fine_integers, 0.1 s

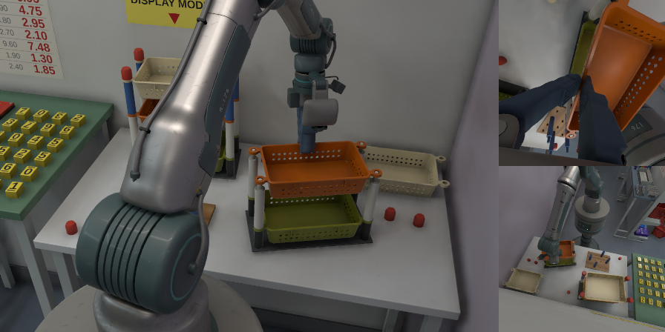R 617 1 185, -15 -9 -98, -82 -54 17, 4. Base. Camera -328 -318 849, 73 35 -59, 45 -89 1
61701,90,18503,26267,-14201,-1251,433,0,0,0

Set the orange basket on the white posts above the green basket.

61729,38,17602,26296,-14214,-1219,38,-4,3,0
